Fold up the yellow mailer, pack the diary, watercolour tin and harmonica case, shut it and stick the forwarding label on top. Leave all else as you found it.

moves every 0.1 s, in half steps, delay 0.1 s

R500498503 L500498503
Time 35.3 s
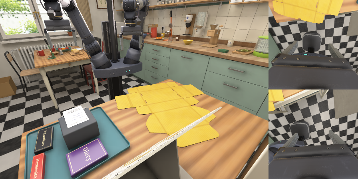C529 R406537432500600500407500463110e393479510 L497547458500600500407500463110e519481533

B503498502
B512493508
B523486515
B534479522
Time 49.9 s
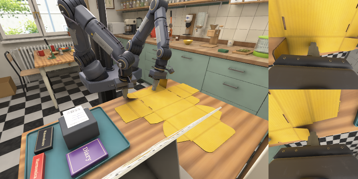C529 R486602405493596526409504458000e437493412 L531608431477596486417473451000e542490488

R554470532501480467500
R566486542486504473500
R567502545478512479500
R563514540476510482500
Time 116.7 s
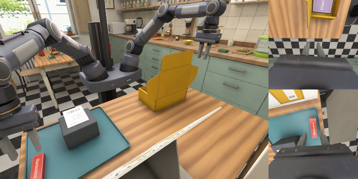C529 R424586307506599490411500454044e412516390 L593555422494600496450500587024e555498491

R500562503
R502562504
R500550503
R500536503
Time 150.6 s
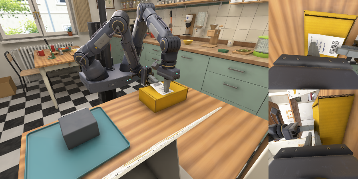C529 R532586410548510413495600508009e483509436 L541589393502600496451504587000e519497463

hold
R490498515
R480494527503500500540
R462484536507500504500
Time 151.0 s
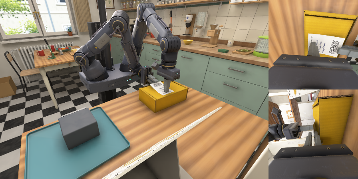C529 R531585412548510413495599509010e483509437 L541589393502600497451504587000e519498463

R449466527512500507500 L497506503
R432448503523500514500 L496496505
R420436477531502518500 L494484510
R416432466535502521500 L480484533
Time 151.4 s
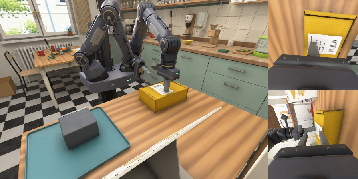C529 R519577415547525415488597522048e472498435 L541589394502600497451504587000e519497463

R420434467533500520500 L468492554
R440452478525500513500 L475508542
R463470488516500508500 L492520516
R485486493 L499508504
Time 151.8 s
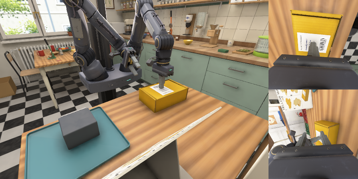C529 R504565409543548423477588542049e433480432 L536589402502600497451504587000e517492470

L497486510
R500498503500500500500 L483484533
L469494552
L474508544
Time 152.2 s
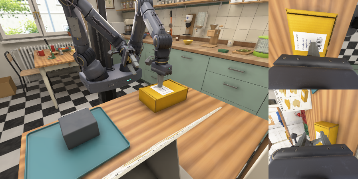C529 R503564408542550424476587544049e427479433 L534588406502600497451504587000e517490472

L490520518
L500518503
hold
hold
L499494502
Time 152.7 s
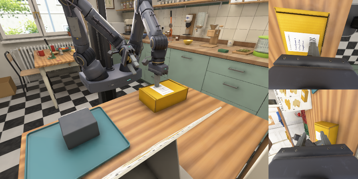C529 R503564408542550424476587544049e427479433 L532590410502600496451504587000e516487475

L500478503501500498540
R499498502 L508448509500500500540
L515426520500500500540e499476541
L532424540500500500540e506472555
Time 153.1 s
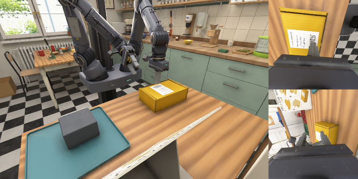C529 R503564408542550424476587544049e427479433 L533583411502600497451504587000e516486478

L545434558500500500540e517474564
L551444564500500500538e520478564
L546452557
L534464541
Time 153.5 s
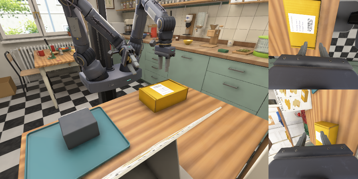C529 R503564408542550424476587544049e427479433 L543569423502600497451504587048e519480492

L519478527
L508490512
L501496506
L499498502
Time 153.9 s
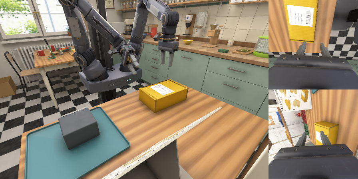C529 R503564408542550424476587544049e427479433 L547565427502600497451504587050e521478498

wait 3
L497500500
hold
L497498500
hold
hold
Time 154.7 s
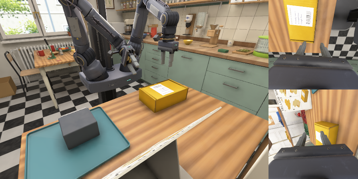C529 R503564408542550424476587544049e427479433 L547565427502600497451504587050e521478498

hold
hold
hold
hold
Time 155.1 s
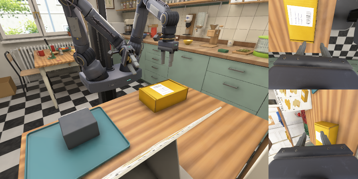C529 R503564408542550424476587544049e427479433 L547565427502600497451504587050e521478498

hold
hold
hold
hold
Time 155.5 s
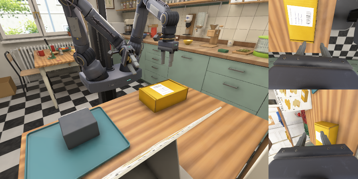C529 R503564408542550424476587544049e427479433 L547565427502600497451504587050e521478498

done
